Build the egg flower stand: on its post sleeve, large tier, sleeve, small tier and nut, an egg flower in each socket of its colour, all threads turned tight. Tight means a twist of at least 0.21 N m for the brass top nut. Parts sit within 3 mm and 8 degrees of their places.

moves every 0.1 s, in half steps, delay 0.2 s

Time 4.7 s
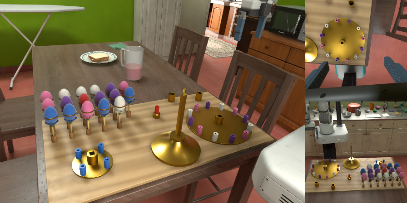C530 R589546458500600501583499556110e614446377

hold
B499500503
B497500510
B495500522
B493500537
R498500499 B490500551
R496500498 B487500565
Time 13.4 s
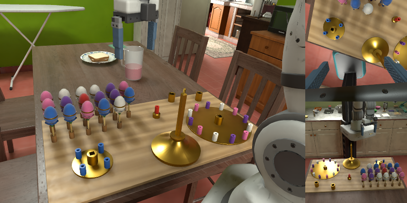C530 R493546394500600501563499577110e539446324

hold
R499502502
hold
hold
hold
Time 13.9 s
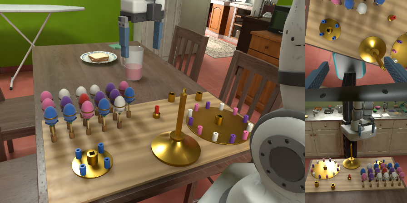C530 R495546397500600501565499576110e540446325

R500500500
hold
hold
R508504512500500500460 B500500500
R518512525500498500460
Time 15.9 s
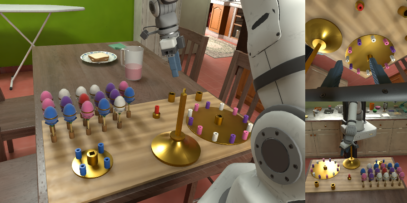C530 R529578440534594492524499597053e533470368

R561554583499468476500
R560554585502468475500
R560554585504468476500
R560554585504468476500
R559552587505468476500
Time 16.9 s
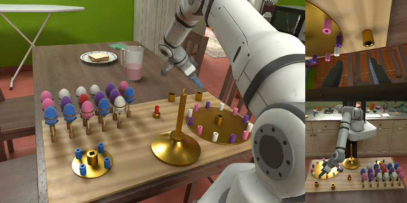C530 R559606483565573519472500596053e535507395

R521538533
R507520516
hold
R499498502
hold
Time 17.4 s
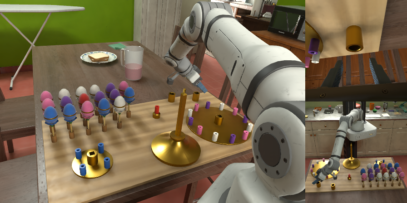C530 R566616493567571524467500594053e539525400

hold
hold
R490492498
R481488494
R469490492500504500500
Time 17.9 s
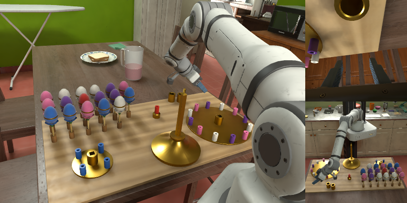C530 R566615493567571524467499594053e539525400

R460498488500508500500
R440504484500512500500
R427504479500514500500
R433504479500512500500
R451504482500508500500
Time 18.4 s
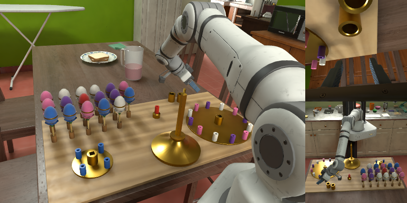C530 R555614490568571520473499596053e534525400

R464504487500506500500
R470508488
R482508492500502500500
hold
hold
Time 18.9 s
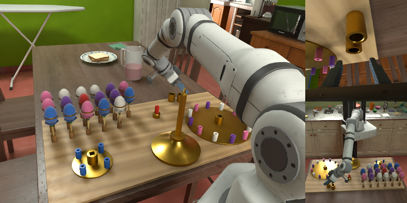C530 R544616486569571516478499598053e527529398

R498520499
R496542498
R496554498
R498548499
R500528500
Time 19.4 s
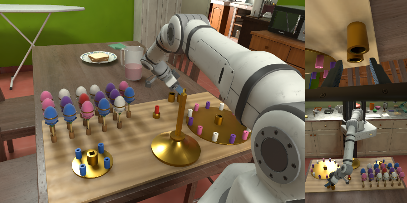C530 R543622486569571516479499598053e526533399

hold
hold
R501500498500500500460
R501500498500500500460
R500500500500500500460
hold
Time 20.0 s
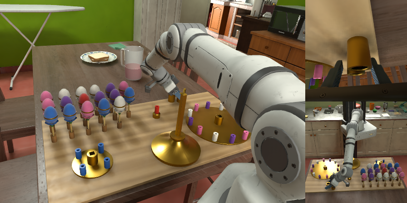C530 R543627486569571516479499598053e526538399

R500500500500502500460
R501500498500500500465
hold
hold
hold
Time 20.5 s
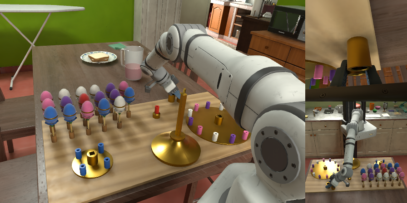C530 R543627486569571515479499598031e526538399

hold
R500478500
R501454498
R497422486
R495408465
R489408442
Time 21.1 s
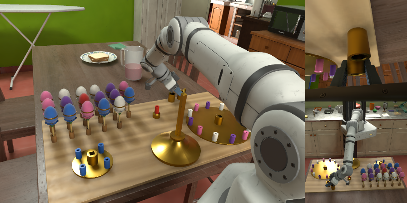C530 R543621485569571516479499598031e526534399

R488422419
R487434406
R488438402
R489440400
R486442401
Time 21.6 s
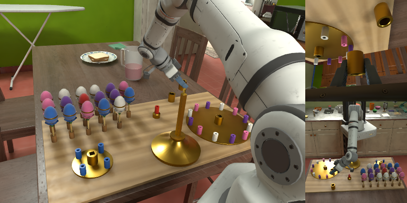C530 R540601468569571516478498598031e524504391

R486442401
R486440401
R486440401
R486440401
R486440401
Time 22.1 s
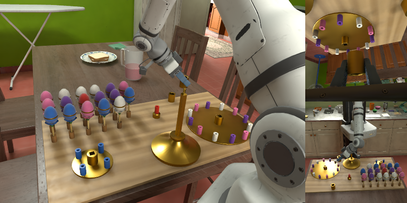C530 R537586443569571516478498598031e523480375

R486440401
R486442403
R486444408
R487454426
R491464442
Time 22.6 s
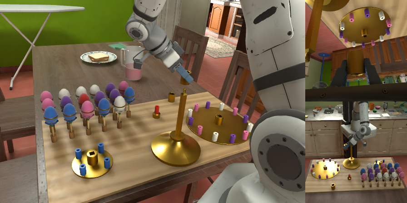C530 R534572418569571516479498598031e524463356

R491472449
R492476447
R493490454
R497504471
R498508488
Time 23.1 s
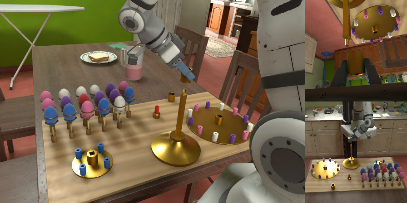C530 R531563403569571516479499598031e527454342

R499504497
hold
hold
R500512500
R500526500
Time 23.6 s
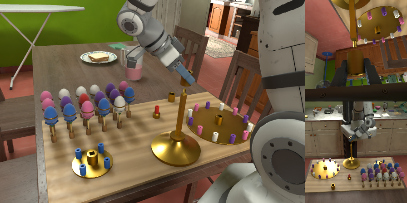C530 R531565400569571516479499598031e527454341

R500534500
R499534502
R500534500
R500540500
R500556500
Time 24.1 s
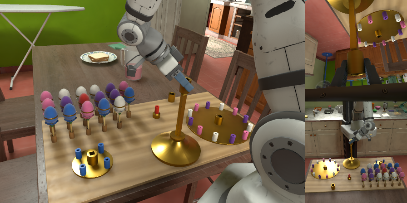C530 R531572401569571516479499598031e524456344

R500572500
R500584500
R500586500
R500588500
R500586500
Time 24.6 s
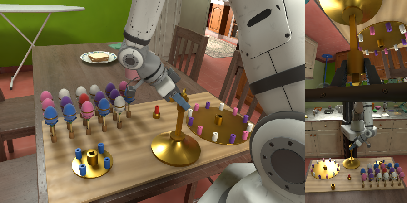C530 R531589401569571516479499598031e518464354

R500580500
R500568500
R500550500
R500532500500500500521
R500516500
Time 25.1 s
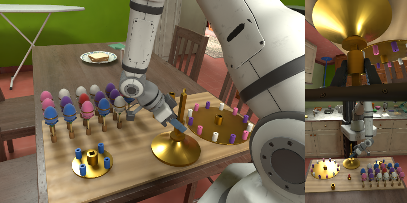C530 R531609401569571515479499598031e509478366

hold
hold
hold
hold
hold
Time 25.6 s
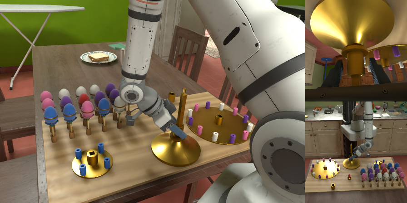C530 R531612401569571515479499598052e508482368

hold
R484484496
R467466495
R445442497
R438434505
R451446530
R477470551
